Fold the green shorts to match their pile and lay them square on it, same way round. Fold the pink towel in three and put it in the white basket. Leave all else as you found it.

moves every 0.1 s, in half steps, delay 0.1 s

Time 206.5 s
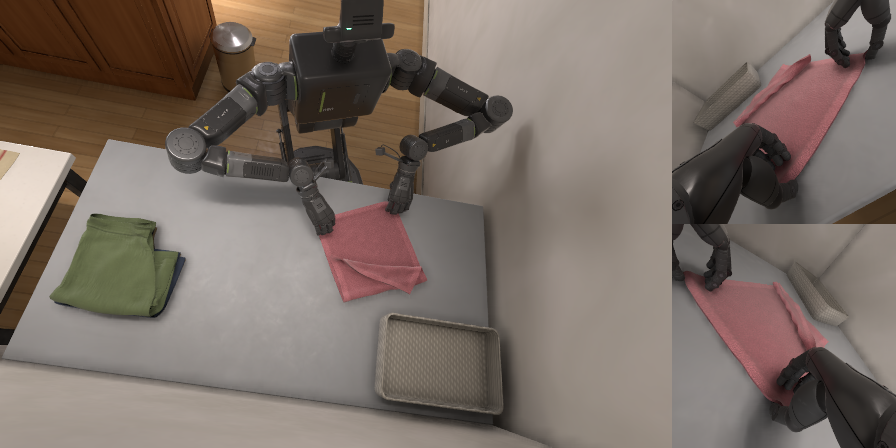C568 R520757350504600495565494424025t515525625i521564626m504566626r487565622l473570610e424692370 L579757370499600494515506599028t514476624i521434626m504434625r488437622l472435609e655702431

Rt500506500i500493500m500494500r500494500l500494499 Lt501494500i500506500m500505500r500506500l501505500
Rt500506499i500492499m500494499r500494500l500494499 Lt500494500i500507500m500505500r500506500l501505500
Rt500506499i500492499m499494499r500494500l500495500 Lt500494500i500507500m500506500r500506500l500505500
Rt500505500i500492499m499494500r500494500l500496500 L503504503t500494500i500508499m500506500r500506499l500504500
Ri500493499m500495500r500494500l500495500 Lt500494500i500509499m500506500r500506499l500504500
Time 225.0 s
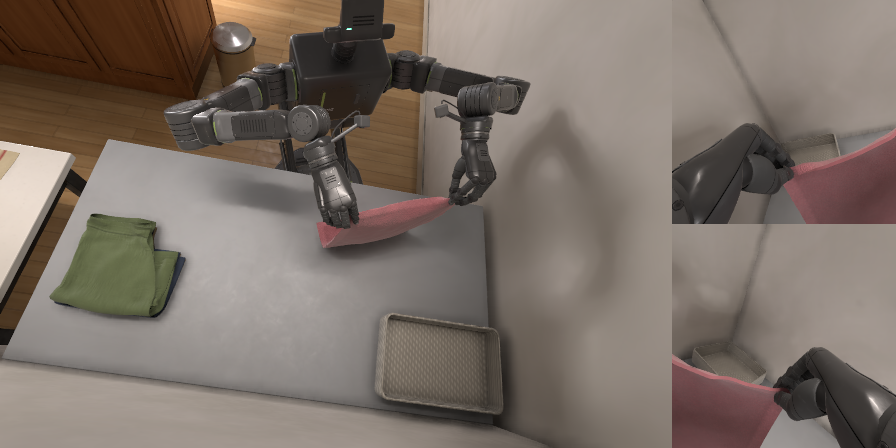C568 R528665315535589471520463409000t515541624i522552626m502549624r487547622l473549609e435664370 L590665332484589457473538589000t515459624i522449626m503449626r488453622l472451609e644669421

hold
hold
hold
L499498501
L499498501501500501500
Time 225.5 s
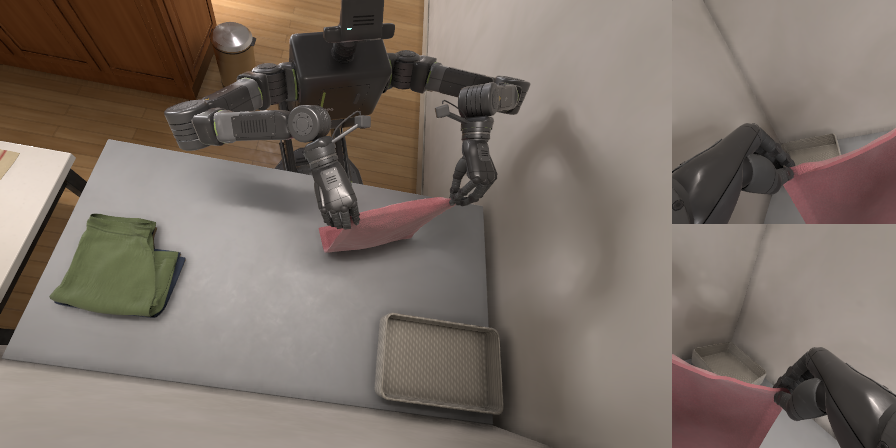C568 R528665315535589471520462410000t515541624i522552626m502549624r487547622l473549609e435664370 L591665332484589457473538589000t515459624i522449626m503449626r488453622l472451609e644669421

hold
hold
hold
hold
hold
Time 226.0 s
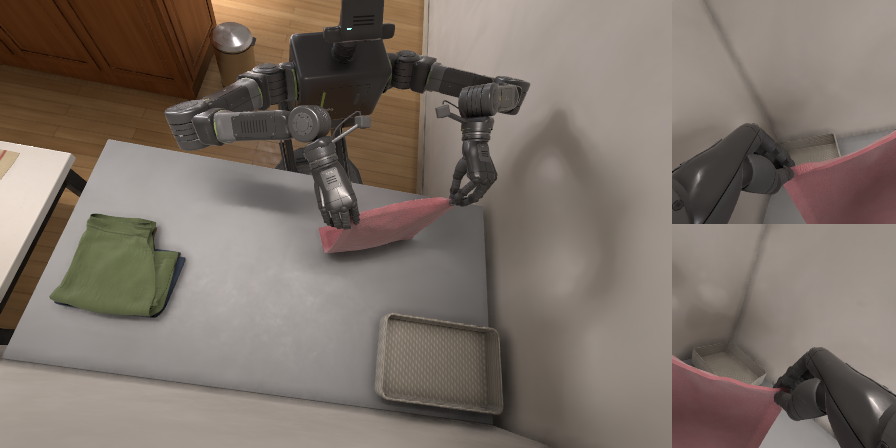C568 R528665315535589471520462410000t515541624i522552626m502549624r487547622l473549609e435664370 L590665332483589458473537589000t515459624i522449626m503449626r488453622l472451609e644669421

hold
hold
hold
hold
hold
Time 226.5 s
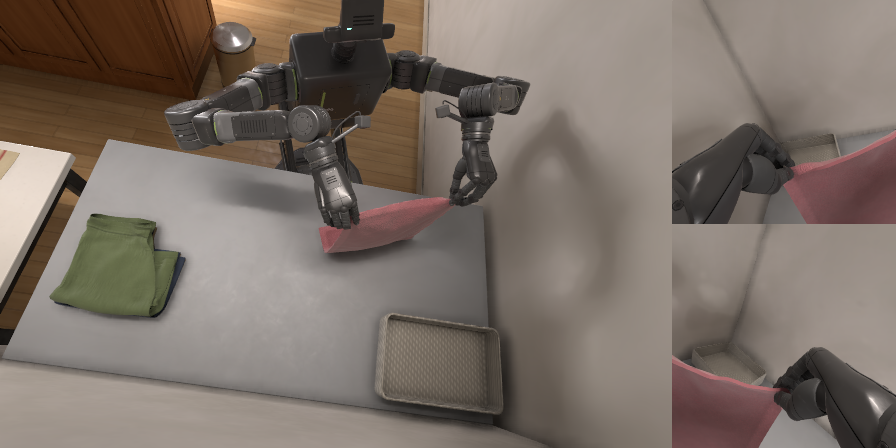C568 R528665315535589471520462410000t515541624i522552626m502549624r487547622l473549609e435664370 L590665332483589458473537589000t515459624i522449626m503449626r488453622l472451609e644669421

hold
hold
hold
hold
hold
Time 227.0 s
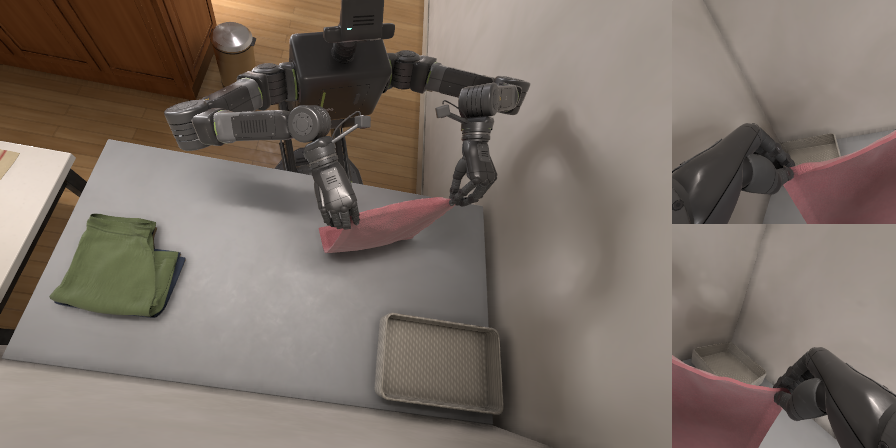C568 R528665315535589471520462410000t515541624i522552626m502549624r487547622l473549609e435664370 L590665332483589458473537589000t515459624i522449626m503449626r488453622l472451609e644669421

hold
hold
hold
hold
hold
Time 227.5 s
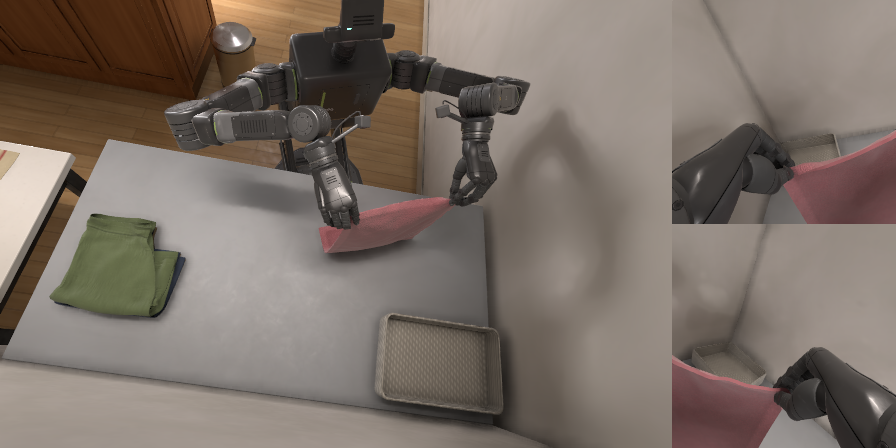C568 R528665315535589471520462410000t515541624i522552626m502549624r487547622l473549609e435664370 L590665332483589458473537589000t515459624i522449626m503449626r488453622l472451609e644669421

hold
hold
hold
hold
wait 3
R497494508 L498492510
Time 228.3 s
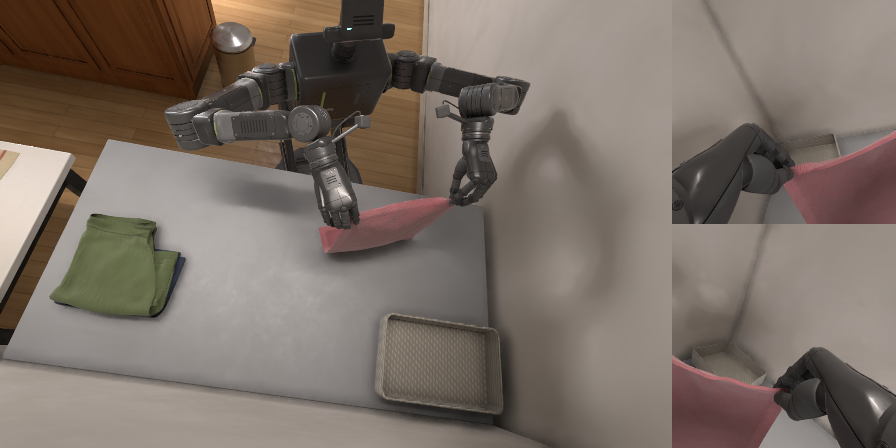C568 R528665315535589471520462410000t515541624i522552626m502549624r487547622l473549609e435664370 L590665332483589458473537589000t515459624i522449626m503449626r488453622l472451609e644669421

R493488517 L496488517499500499500e502488511
R491482526e491490511 L493480528e502486514
R491478535497500500500 L491478535497498500500
R491474538 L491474538
R491476538497502500500 L491476538
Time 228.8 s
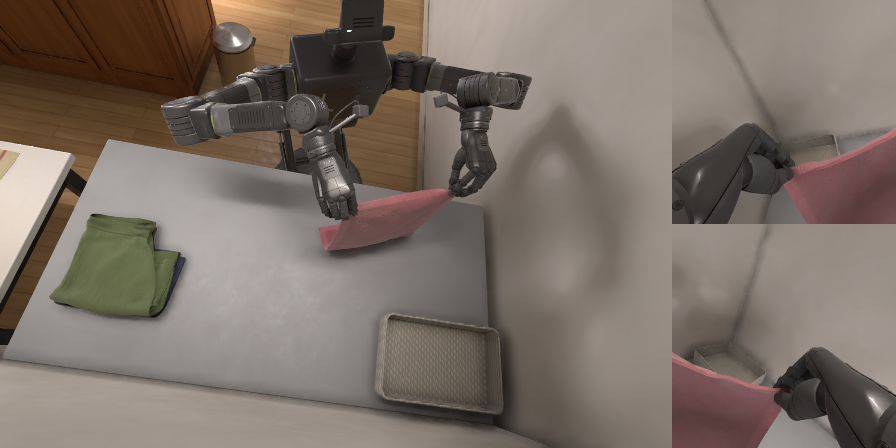C568 R526662321535589470520461410000t515541624i522552626m502549624r487547622l473549609e434662372 L589662337484588456473539588000t515459624i522449626m503449626r488453622l472451609e645667423

R489478536 L489478536499500499500
R489478536499500499500 L489480536
R491480538499500499500 L491480538497498500500
R489480539497500500500 L491478538
R491480541497500500500 L491480541497500500500
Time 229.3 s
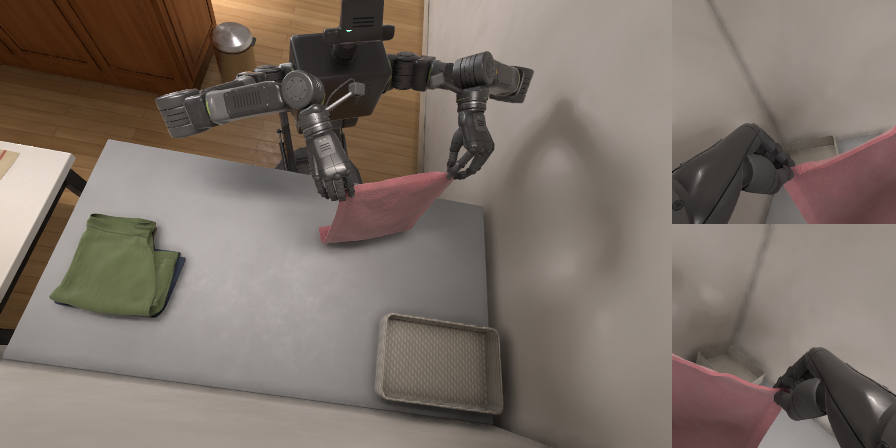C568 R524657329536588468519460410000t515541624i522552626m502549624r487547622l473549609e431660375 L587657346485588454472540587000t515459624i522449626m503449626r488453622l472451609e645664426

R491480541497502500500 L491480541497500500500
R491482541497502500500 L491482541
R491482541497500500500 L489482539497498500500e502484517
R489488539499500499500 L488486540
R489490542497500497500 L489490542497500500500
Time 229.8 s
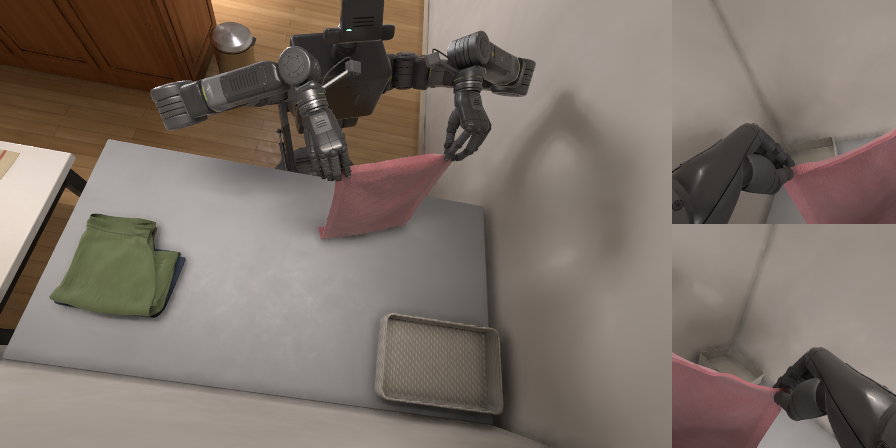C568 R521653339536587466518457411000t515541624i522552626m502549624r487547622l473549609e429658378 L584653355485587452471543586000t515459624i522449626m503449626r488453622l472451609e646662430

R489496542496502498500 L489496542497500500500
R491496541 L491498541496500498500
R491498541497500500500 L489498542
R489498542497500500500 L490498543497498500500
R489498536497500500500e489494515 L492498536497498500500
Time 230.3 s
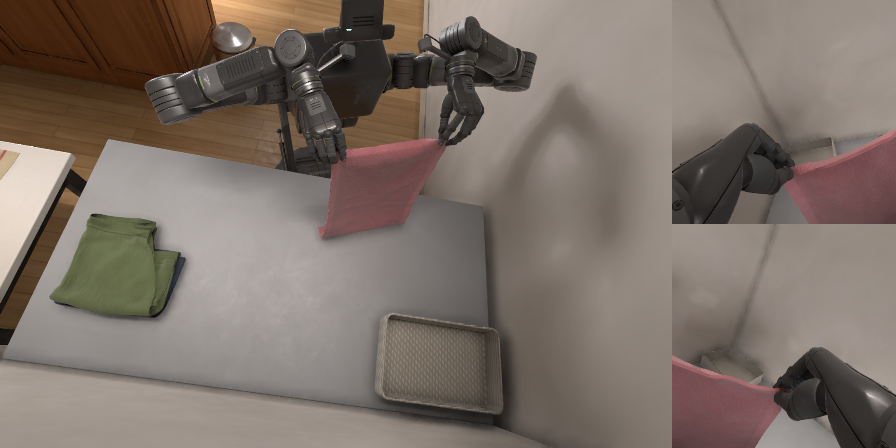C568 R519652349537585463517455413000t515541624i522552626m502549624r487547622l473549609e426657381 L581652365486585450472545585000t515459624i522449626m503449626r488453622l472451609e647660433

R493498528e491492514 L494498527
R496498514 L496498514
R500498506500500500500
hold
hold
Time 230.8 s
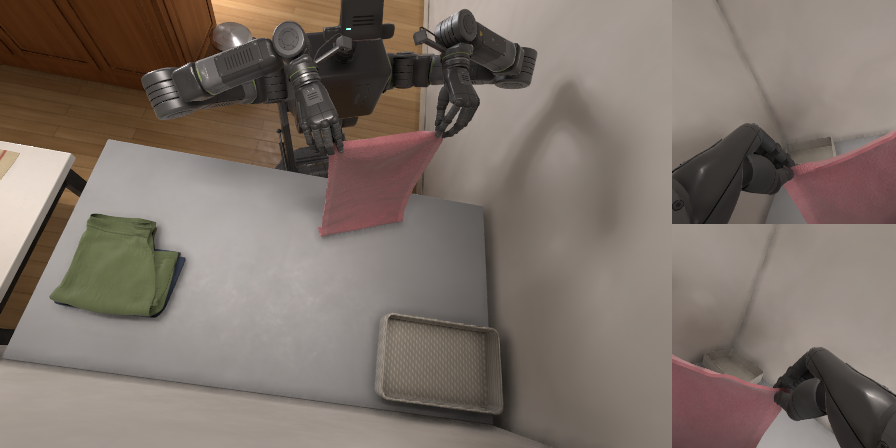C568 R518652353537585462517454413000t515541624i522552626m502549624r487547622l473549609e424656383 L580652370487585449471546584000t515459624i522449626m503449626r488453622l472451609e647659435

R500498503
hold
hold
R498498504
hold
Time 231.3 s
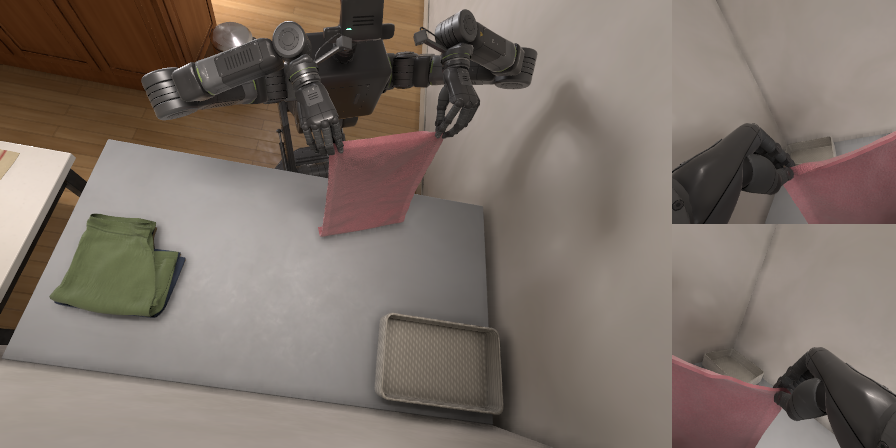C568 R518652353537585462517454413000t515541624i522552626m502549624r487547622l473549609e424656383 L580652369487585449471546584000t515459624i522449626m503449626r488453622l472451609e647659435

R500498503
hold
hold
hold
hold
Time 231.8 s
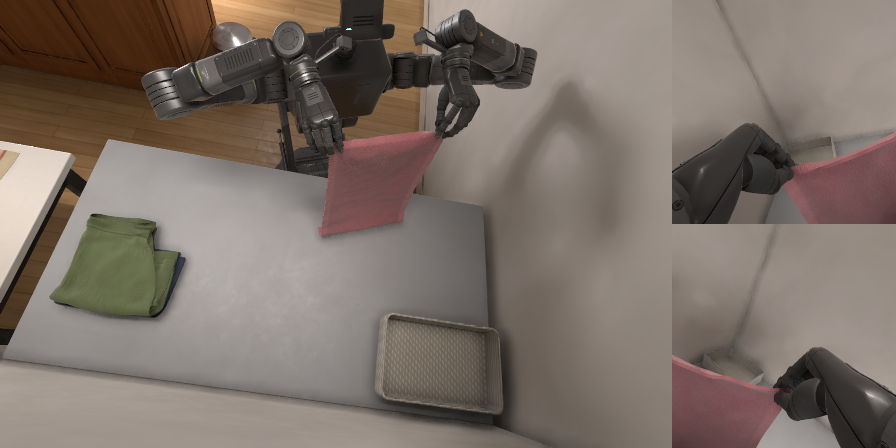C568 R518652353537585462517454413000t515541624i522552626m502549624r487547622l473549609e424656383 L580652369487585449471546584000t515459624i522449626m503449626r488453622l472451609e647659435

hold
hold
hold
hold
hold
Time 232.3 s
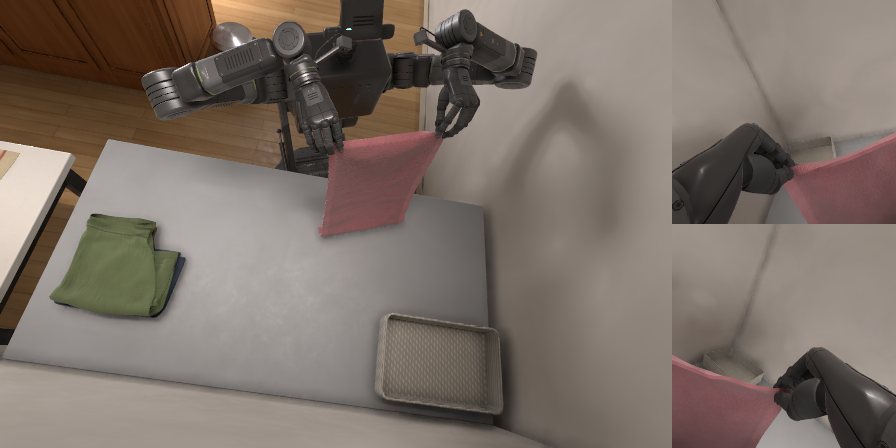C568 R518652353537585462517454413000t515541624i522552626m502549624r487547622l473549609e424656383 L580652369487585449471546584000t515459624i522449626m503449626r488453622l472451609e647659435

hold
hold
hold
hold
R500494506499500499500 L498492507497500500500
R498488510 L498488510
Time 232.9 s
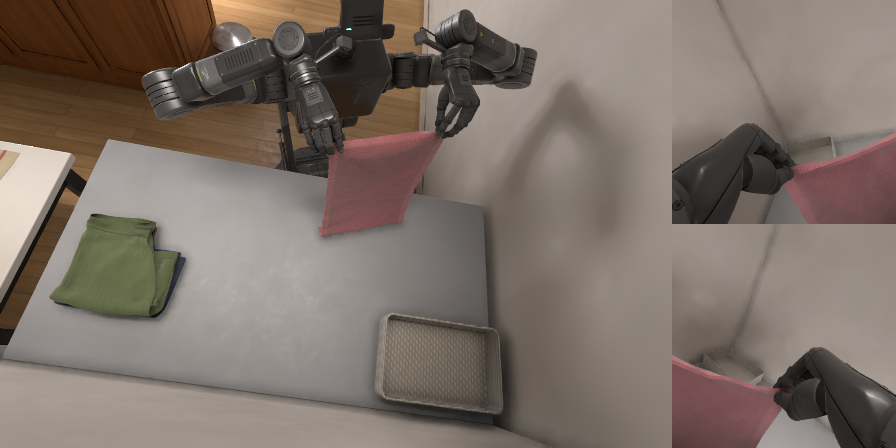C568 R518652353537585462517454413000t515541624i522552626m502549624r487547622l473549609e424656383 L580652369487585449471546584000t515459624i522449626m503449626r488453622l472451609e647659435

R496482514496502498500 L498482515496500498500
R496478517 L496480520496498498500
R496480520496502498500 L494480524496498498500
R495482521496502498500 L493482522496498498500
R494488524 L494486524
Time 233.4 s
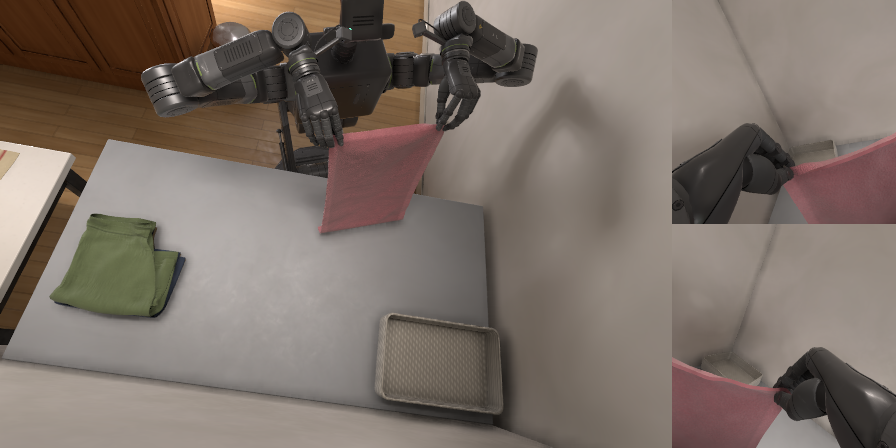C568 R517648357538583459515451414000t515541624i522552626m502549624r487547622l473549609e424653385 L580648373488583446471549582000t515459624i522449626m503449626r488453622l472451609e647657437

R494490524497500500500 L494490524497500500500
R494492527497500500500 L494492527497500500500
R493492525 L494492527
R494494524499500499500 L494494524e499490514
R495496518499500499500 L496496517
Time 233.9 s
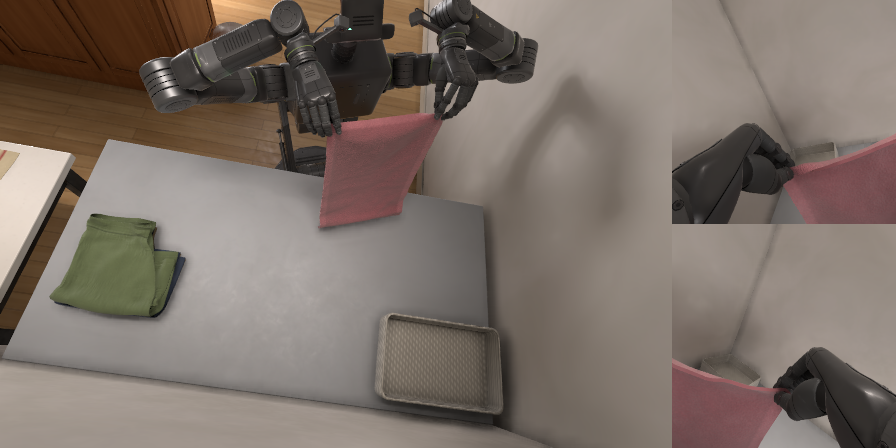C568 R515646362538582457514449415000t515541624i522552626m502549624r487547622l473549609e423652387 L578646379489582444471551581000t515459624i522449626m503449626r488453622l472451609e646654439

L497498508
hold
hold
L500500500499500501500
L501498501
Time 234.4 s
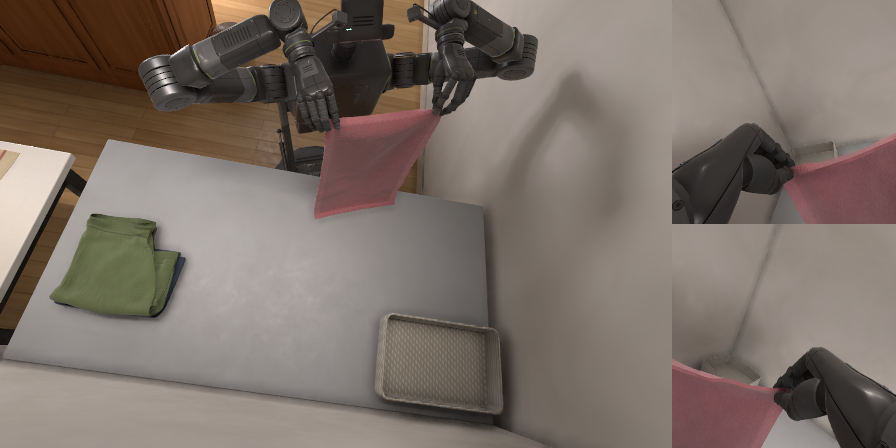C568 R515646364538582457514449415000t515541624i522552626m502549624r487547622l473549609e423652387 L578646381489582444471551581000t515459624i522449626m503449626r488453622l472451609e646654440

L501498501
hold
hold
hold
R500500500
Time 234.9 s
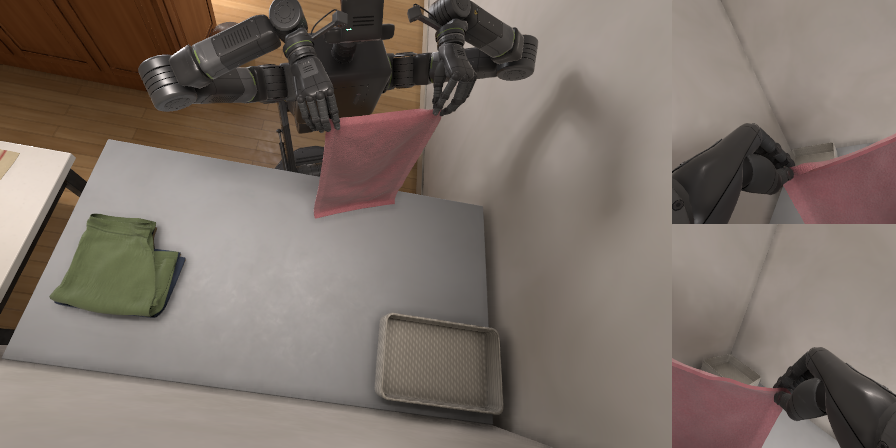C568 R515646364538582457514449415000t515541624i522552626m502549624r487547622l473549609e423652387 L578646381488582444471551581000t515459624i522449626m503449626r488453622l472451609e646654440

hold
hold
hold
hold
hold
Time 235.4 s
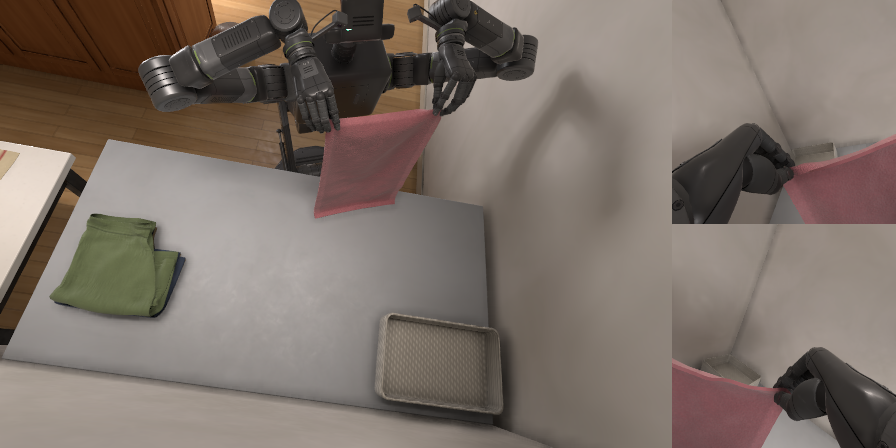C568 R515646364538582457514449415000t515541624i522552626m502549624r487547622l473549609e423652387 L578646381488582444471551581000t515459624i522449626m503449626r488453622l472451609e646654440

hold
hold
hold
hold
hold
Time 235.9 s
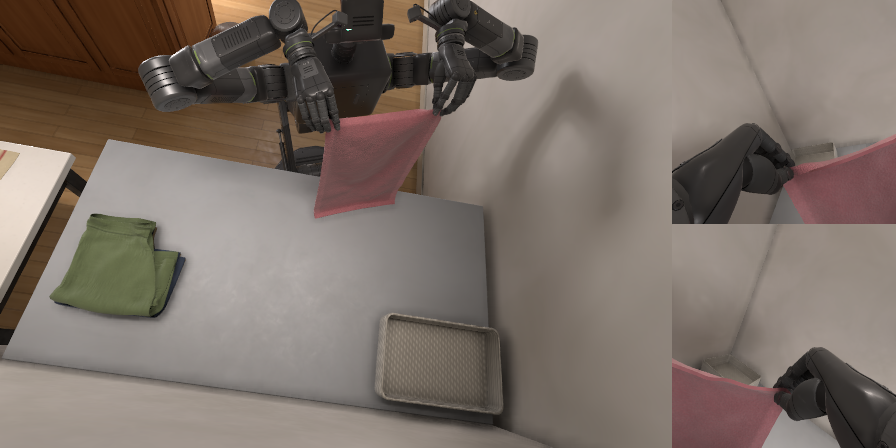C568 R515646364538582457514449415000t515541624i522552626m502549624r487547622l473549609e423652387 L578646381488582444471551581000t515459624i522449626m503449626r488453622l472451609e646654440

hold
hold
hold
hold
hold
hold
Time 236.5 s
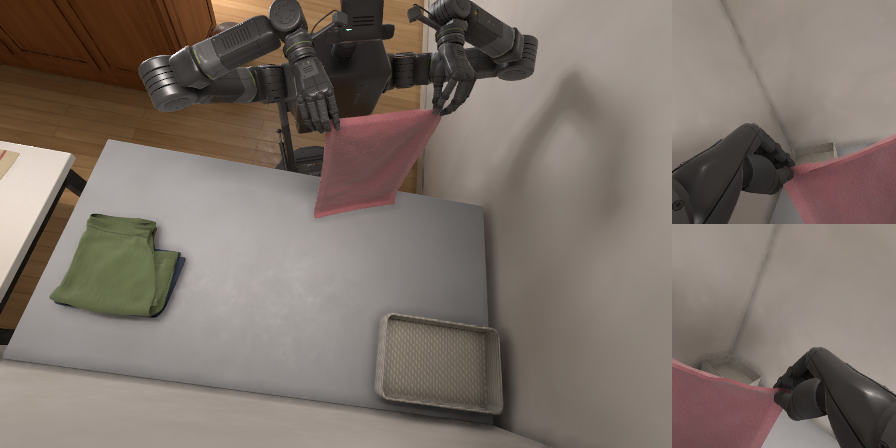C568 R515646364538582457514449415000t515541624i522552626m502549624r487547622l473549609e423652387 L578646381488582444471551581000t515459624i522449626m503449626r488453622l472451609e646654440

hold
hold
hold
R502496493 L502496493
R504492483 L504494483501500499500
R507492469501500501500 L507494469
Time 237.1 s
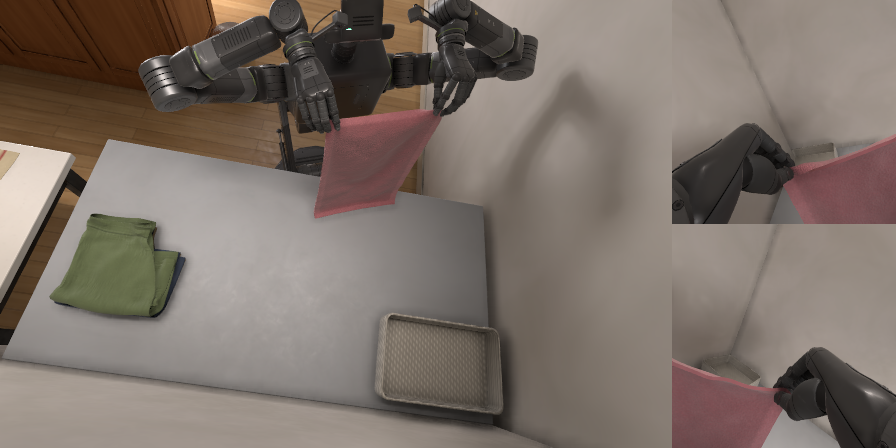C568 R515646362538582457514449415000t515541624i522552626m502549624r487547622l473549609e423652386 L578646379488582444471551581000t515459624i522449626m503449626r488453622l472451609e646654439

R511492461 L511494461503500500500
R512494457504500502500 L511496455
R510496457e508502491 L511496455503502500500
R510498457503498500500 L511498455503502500500
R510500457503498500500 L511500455
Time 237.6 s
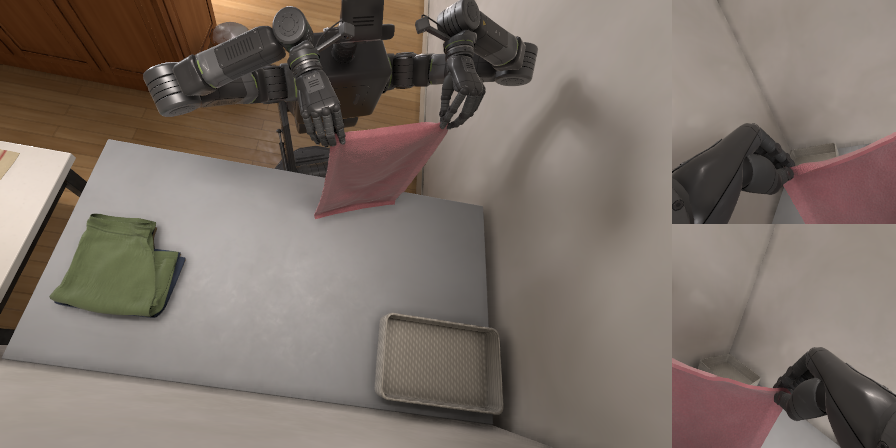C568 R518645353537583459515451414000t515541624i522552626m502549624r487547622l473549609e426653384 L581645369488583446471549582000t515459624i522449626m503449626r488453622l472451609e646656436

R511504458 L511504458503500500500
R511506458504500502500 L509506459504500502500
R509510462 L511510464504500502500
R509516468504498502500 L508518466504502502500
R507526469 L507526469e503512495
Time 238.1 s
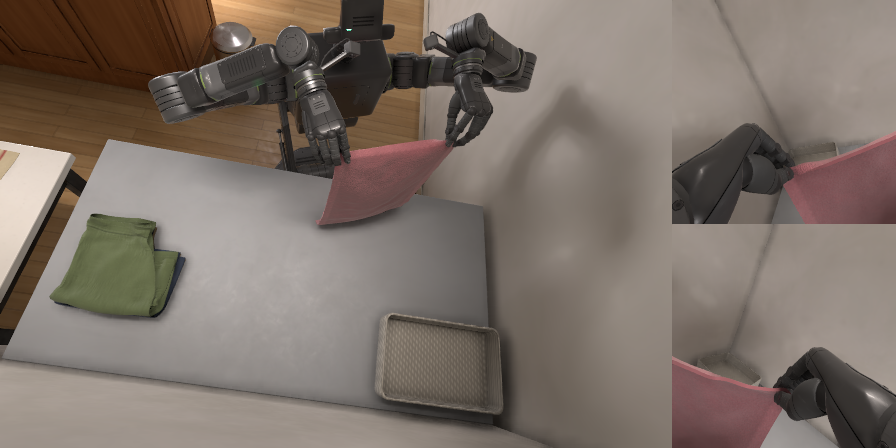C568 R521647342537585462516454413000t515541624i522552626m502549624r487547622l473549609e429654380 L583647359487585449471546584000t515459624i522449626m503449626r488453622l472451609e645658431

R509532471504498502500 L507530472503500500500
R507534472 L509532474504500502500
R507532472504500502500 L507534472504502502500
R506532471504500502500 L507534469504502502500
R507532469 L509530471
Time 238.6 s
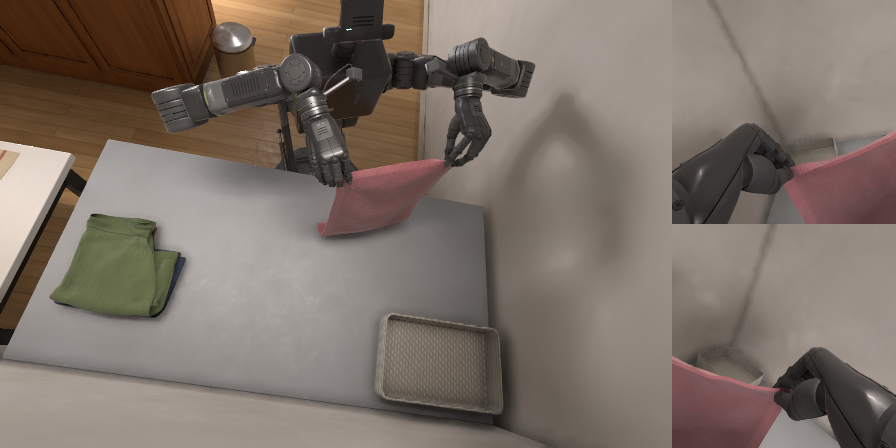C568 R523656334536587466518458411000t515541624i522552626m502549624r487547622l473549609e429658377 L585656351485587452472543586000t515459624i522449626m503449626r488453622l472451609e646663429

R507530472503498500500 L509530471506500500500
R507528472504498502500 L507530472
R507530472 L504528472503502500500
R507530472503500500500 L507530472503502500500
R506530471503500500500e503512492 L509530471504502502500
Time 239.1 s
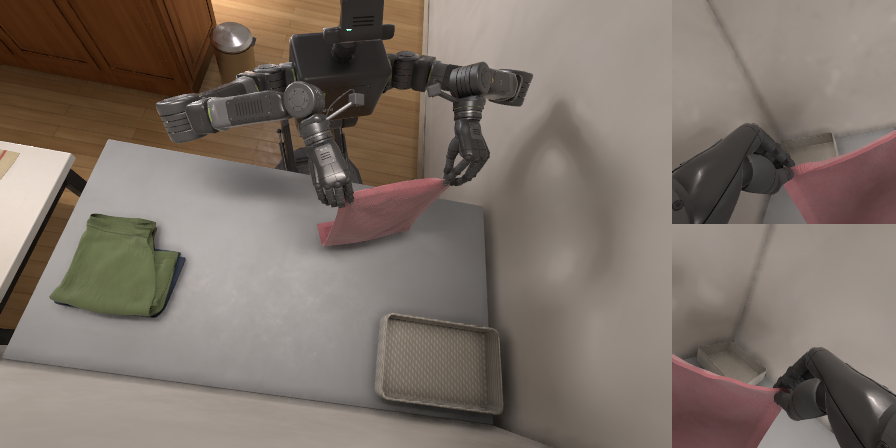C568 R525664326535588469520461410000t515541624i522552626m502549624r487547622l473549609e431663374 L587664343485588456473539588000t515459624i522449626m503449626r488453622l472451609e647667426

R507528472504498502500e505508493 L507530472504500502500
R505524479 L504524478503500500500
R502518485503500500500 L504518486
R502508493 L502508493
L500500500500500500500
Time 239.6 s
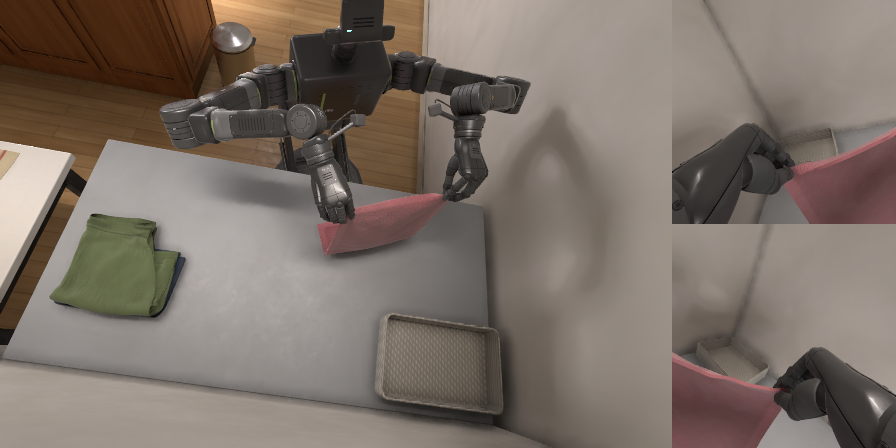C568 R526671320535590472521464409000t515541624i522552626m502549624r487547622l473549609e432665371 L589671337484589458473537589000t515459624i522449626m503449626r488453622l472451609e647671423

hold
hold
R499498501
hold
hold
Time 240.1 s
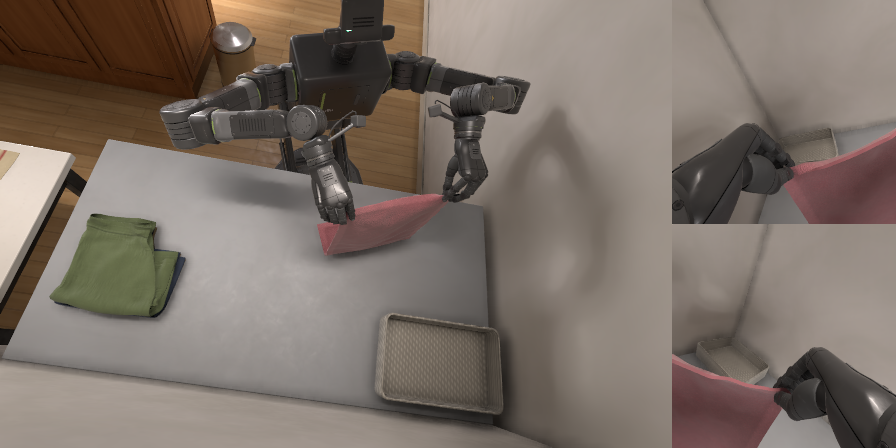C568 R527671320535590472521464409000t515541624i522552626m502549624r487547622l473549609e432665371 L589671337484590458473537589000t515459624i522449626m503449626r488453622l472451609e647671423

hold
hold
hold
hold
hold
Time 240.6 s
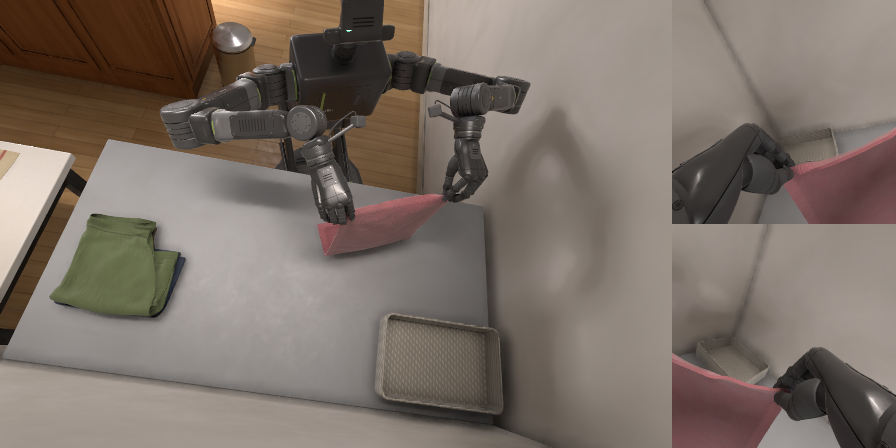C568 R527671320535590472521464409000t515541624i522552626m502549624r487547622l473549609e432665371 L589671337484589458473537589000t515459624i522449626m503449626r488453622l472451609e647671423

hold
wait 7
R500506494 L502506493501500501500e501500501
R502516485503500500500 L505516482503500500500
R506530471504498502500 L509528468504502502500
R508538461504498502500 L508538458504502502500
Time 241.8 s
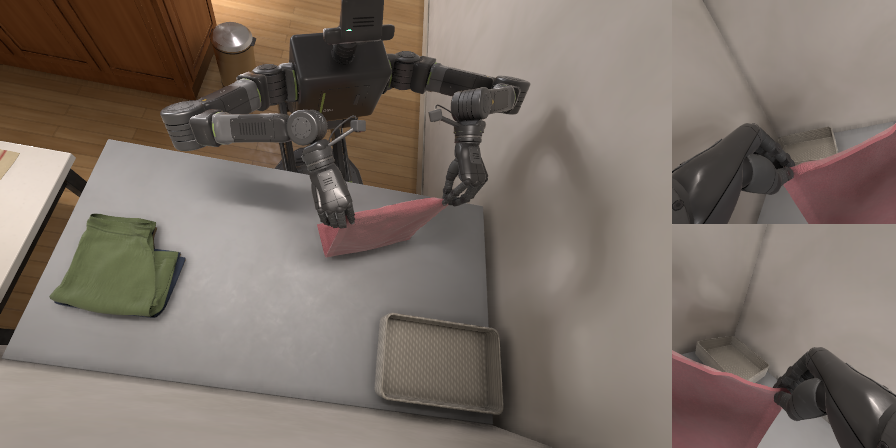C568 R527674317534590474521465409000t515541624i522552626m502549624r487547622l473549609e433667370 L590674333483590460474535590000t515459624i522449626m503449626r488453622l472451609e646672422

R510542457504498502500t505537479 L511544452506502500500
R511542458506498500500 L511542455506502500500
R509542459506498500500 L510540457504500502500
R508542458504500502500 L510542457504500502500
R510544457504500502500 L511542455504500502500
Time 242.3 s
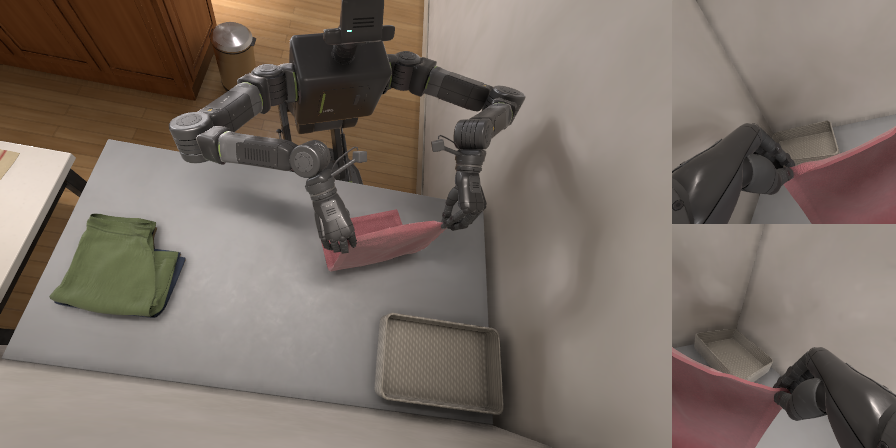C568 R530686306533592478523470407000t515541624i522552626m502549624r487547622l473549609e437672366 L593685321482592465474530592000t515459624i522449626m503449626r488453622l472451609e644678417

R510544457504498502500 L512544454506502500500e487512479
R510544457504498502500 L512544454504502502500
R510542457504498502500 L511542455504502502500
R511544458504500502500 L511544455504500502500
R511542455504500502500 L511542455506500500500
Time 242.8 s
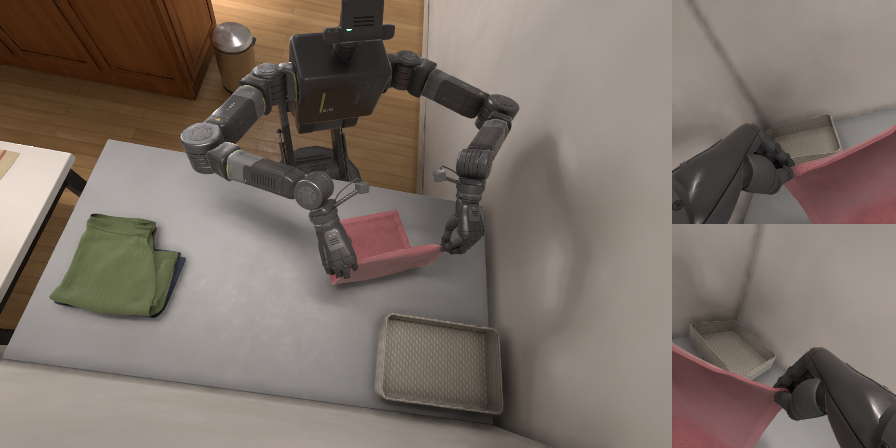C568 R533697294532593483525474407000t515541624i522552626m502549624r487547622l473549609e442677362 L596697309480593469475526593000t515459624i522449626m503449626r488453622l472451609e641682411

R511542455504500502500 L510542457506502500500
R511542455504498502500 L510542457
R511544458506498500500 L512544457504500502500
R511544458 L512544457504500502500
R511544455504500502500 L512544457504502502500
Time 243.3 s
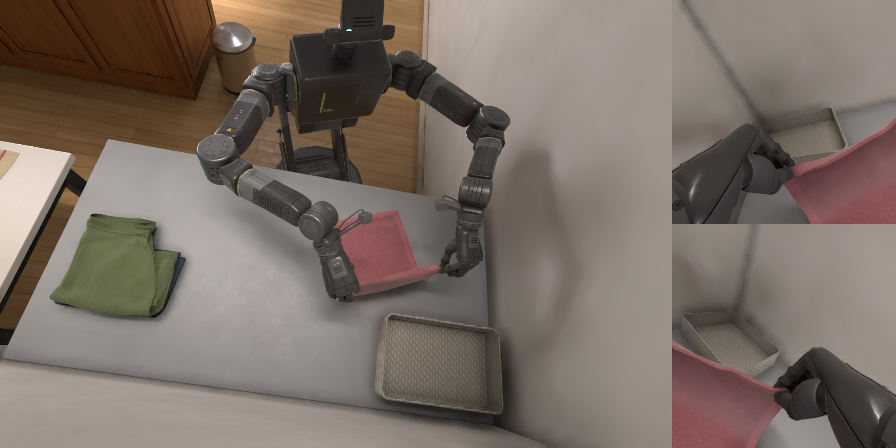C568 R535708284531594487526479406000t515541624i522552626m502549624r487547622l473549609e449681359 L599708299479594474476521595000t515459624i522449626m503449626r488453622l472451609e637686406

R511544455504500502500 L510544457503502500500
R511542458504498502500 L511544458504500499500
R511544461i496474487 L509544459506500500500
R509536468503500500500 L508534466
R506526476 L506524476
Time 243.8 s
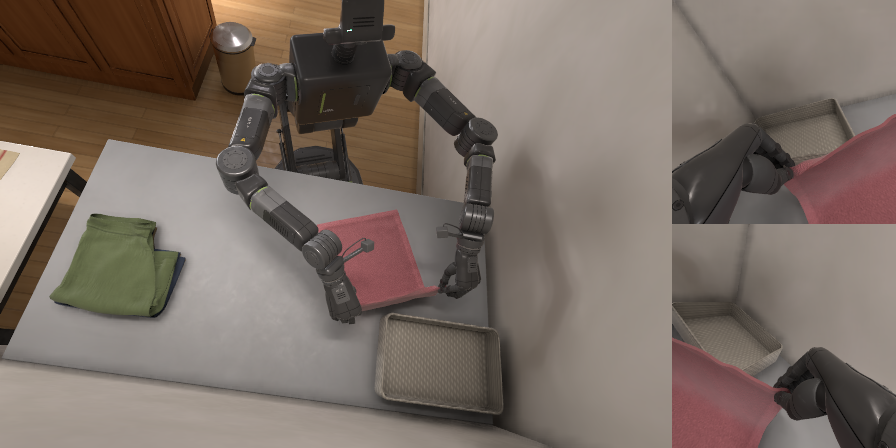C568 R539721272530595492527483405000t515541624i522552626m502549624r487547622l473549609e461688355 L602720287478595478477517596000t515459624i522449626m503449626r488453622l472451609e627692397

R502510487 L505512490500500500500
hold
hold
hold
L499498501
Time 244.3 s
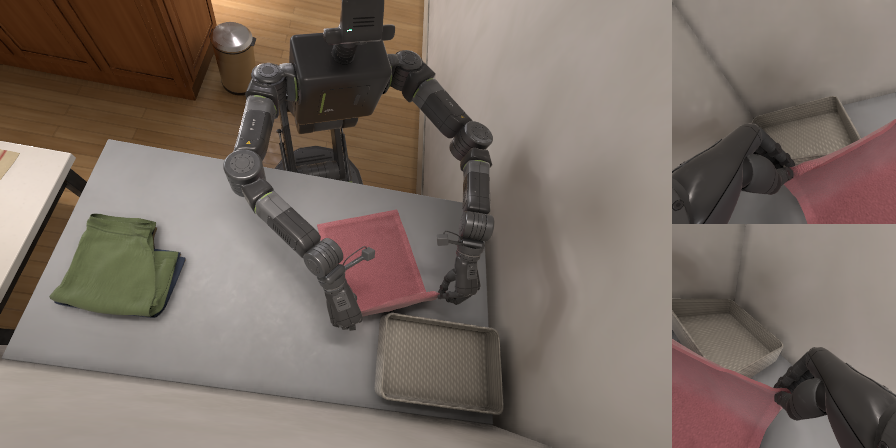C568 R539722270530595492527483405000t515541624i522552626m502549624r487547622l473549609e463689355 L602722285478595478477517596000t515459624i522449626m503449626r488453622l472451609e625693396

hold
hold
hold
hold
R500496506 L500496506
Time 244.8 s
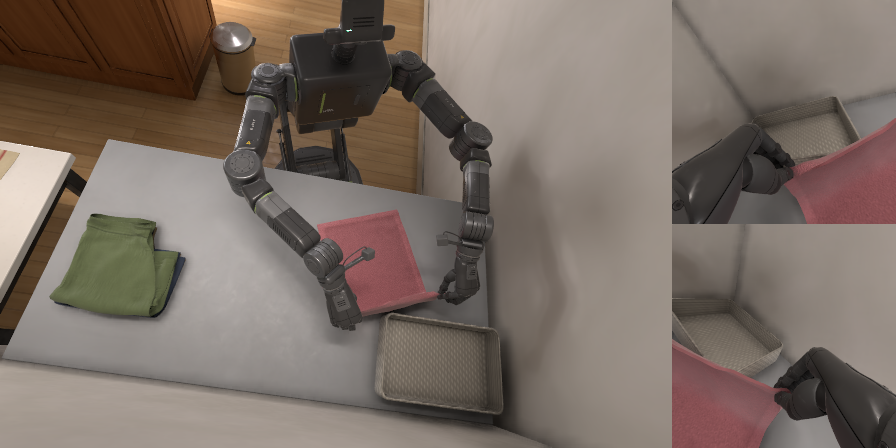C568 R539722270530595492527483405000t515541624i522552626m502549624r487547622l473549609e463689355 L602722285478595478477517596000t515459624i522449626m503449626r488453622l472451609e625693396

hold
R498496504
hold
hold
hold
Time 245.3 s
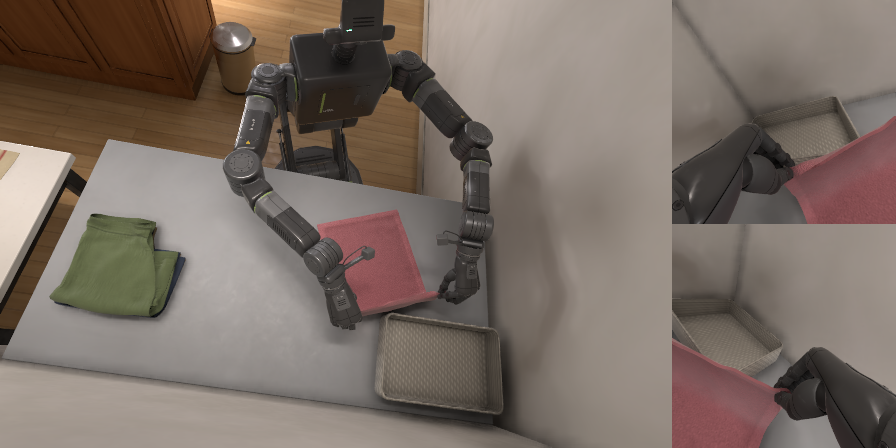C568 R539722270530595492527483405000t515541624i522552626m502549624r487547622l473549609e463689355 L602722286478595478477517596000t515459624i522449626m503449626r488453622l472451609e625693396

R498498513499500501500 L498498513499500499500e508496503
R496502525497500500500 L496500525496500498500e525496516
R495504539496502498500 L493502541493498498500
R493506549493502498500 L490506549493498498500
R491512553492500500500 L490512552493498498500
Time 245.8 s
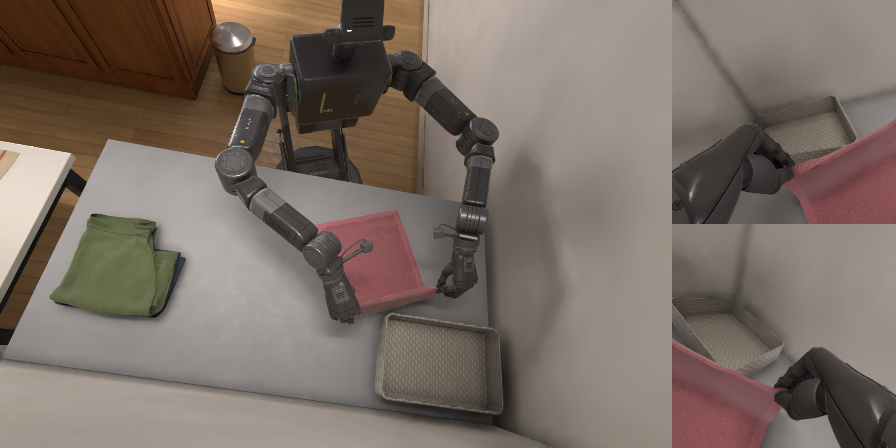C568 R538723277530595488526480406000t515541624i522552626m502549624r487547622l473549609e456689356 L601723292480594474476521595000t515459624i522449626m503449626r488453622l472451609e633693402

R490514552492500500500 L489514550490500498500
R489518550490498498500 L489516550489502497500
R489518550489498499500e454508514 L487518552490502495500
R489520550487496501500e461508513 L487520549489504494500
R489522548487496501500 L486522547489504494500
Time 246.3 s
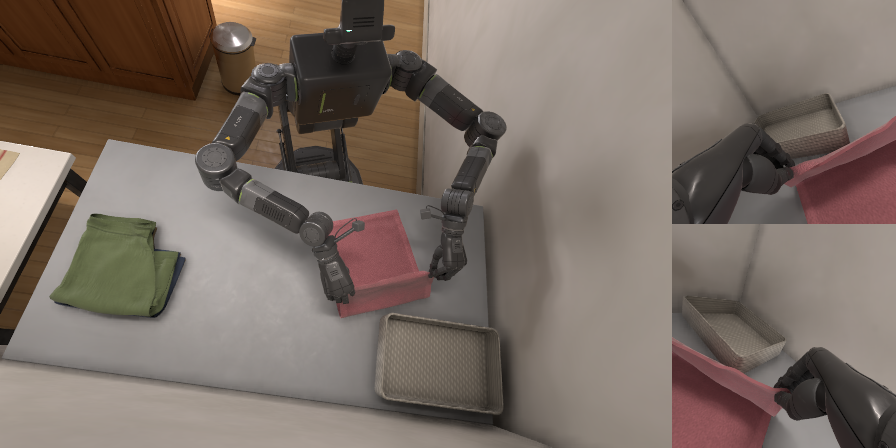C568 R535727288531593481527472408000t515541624i522552626m502549624r487547622l473549609e445690359 L598727303482593467478529593000t515459624i522449626m503449626r488453622l472451609e641696409

R489526545486496499500 L488524546489504494500
R488530543486496499500 L488528543489504494500
R489532542487496498500 L491532541488504495500e520524528
R489534539489496499500 L491536538488504495500e518524527
R492538536487494498500 L492540536488506495500
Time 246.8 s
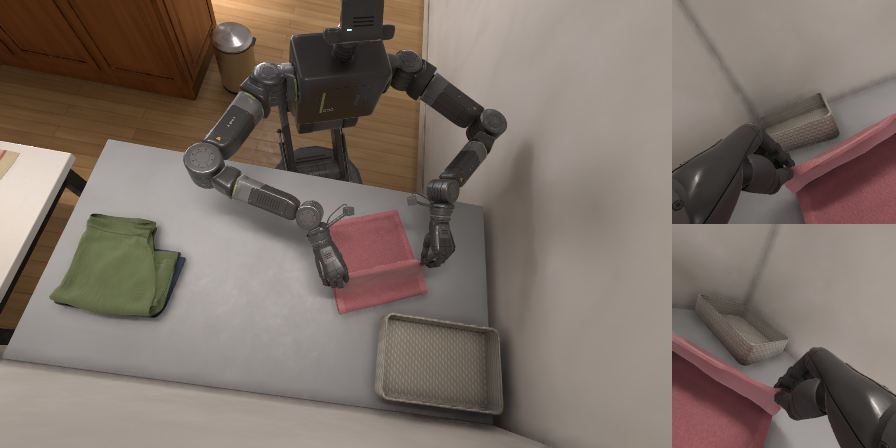C568 R532736299533590470530460413000t515541624i522552626m502549624r487547622l473549609e435698363 L596735314486589457483541590000t515459624i522449626m503449626r488453622l472451609e648703419

R494540532487494498500 L491542532489506497500
R494542529487496498500 L491540529489504497500
R500542527487494498500e488576519 L493540525488504495500
R514530522489492499500e501620526 L496532517490504495500
R513520515493494498500e516650539 L498524510493502498500
